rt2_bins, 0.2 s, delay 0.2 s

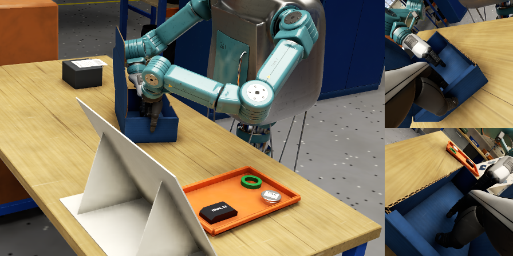R 420 -48 18, 0 -1 -100, 15 99 -1, 25, tips 15 19 124, 15 75 125, 6 44 74. L 470 110 51, 3 9 -100, 26 96 10, 0, tips 16 -36 122, 17 -55 123, 7 -45 61. Base. Camera 1207 1557 765, -48 -78 -40, -87 48 9

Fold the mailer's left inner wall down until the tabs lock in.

0 128 128 128 128 128 128 172 128 128 128 128 127 128 128 128 128 128 128 126 129 127 128 255 128 133 130 127 123 131 128 128 128 128 128 128
